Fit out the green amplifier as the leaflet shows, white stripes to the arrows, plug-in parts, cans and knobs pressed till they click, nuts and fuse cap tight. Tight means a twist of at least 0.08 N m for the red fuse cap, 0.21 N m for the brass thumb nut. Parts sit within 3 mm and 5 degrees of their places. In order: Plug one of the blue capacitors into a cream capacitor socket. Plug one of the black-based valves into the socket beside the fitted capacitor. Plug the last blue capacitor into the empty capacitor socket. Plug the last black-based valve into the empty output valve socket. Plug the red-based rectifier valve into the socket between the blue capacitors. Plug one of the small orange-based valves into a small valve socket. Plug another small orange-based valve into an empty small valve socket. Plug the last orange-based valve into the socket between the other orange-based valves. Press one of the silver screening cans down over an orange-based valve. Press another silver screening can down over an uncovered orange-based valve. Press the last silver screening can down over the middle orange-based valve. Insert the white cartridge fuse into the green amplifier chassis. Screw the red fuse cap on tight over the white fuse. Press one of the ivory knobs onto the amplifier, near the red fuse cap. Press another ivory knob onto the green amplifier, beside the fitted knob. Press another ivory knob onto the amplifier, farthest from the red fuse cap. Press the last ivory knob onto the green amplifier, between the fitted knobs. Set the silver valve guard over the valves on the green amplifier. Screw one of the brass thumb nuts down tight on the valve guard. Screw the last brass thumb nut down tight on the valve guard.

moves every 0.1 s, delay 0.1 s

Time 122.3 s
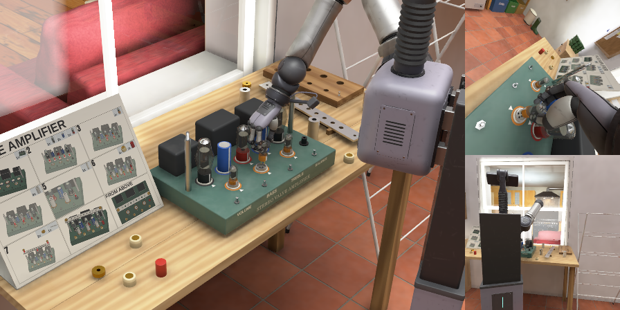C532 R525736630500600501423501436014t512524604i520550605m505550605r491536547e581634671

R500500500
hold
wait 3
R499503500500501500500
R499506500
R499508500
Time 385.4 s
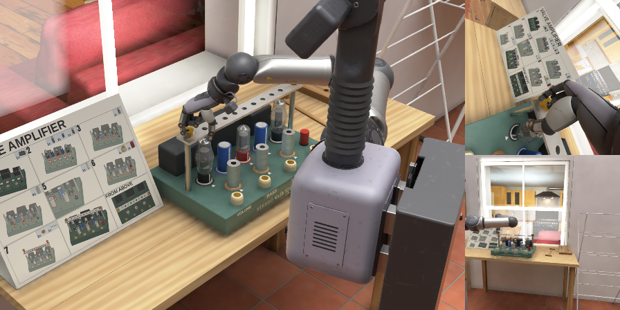C532 R484711602500600500403500523028t512511604i515565606m505536562r492534555e581674604

R505501523500501500500i496505499
R510501521
R513500512i497494500
R515499501i498492500
R514498493i500495500
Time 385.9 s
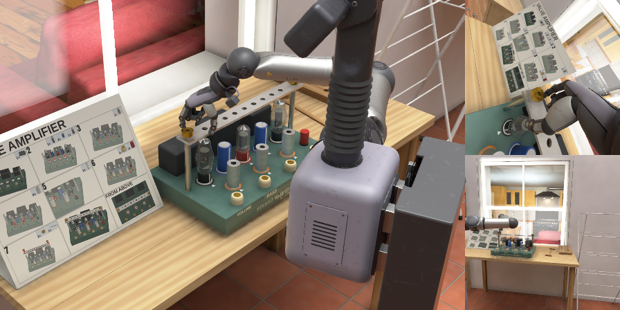C532 R486711610500600499403500523032t512511604i512574605m505536562r492534555e583677604

R510499492i501496500
Ri502497501
Ri502497501
Ri502496500
Ri502497500
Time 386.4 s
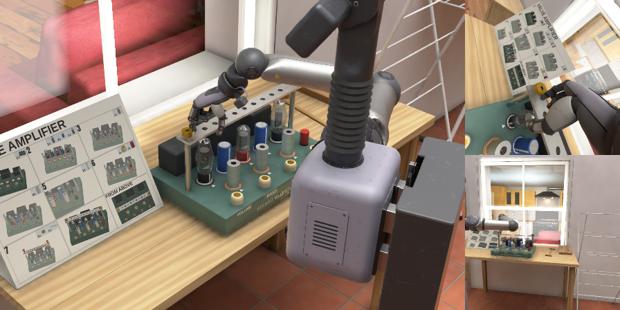C532 R490711609500600500403500523030t512511604i512569605m505536562r492534555e586681603

hold
hold
hold
R501500491
R501500484
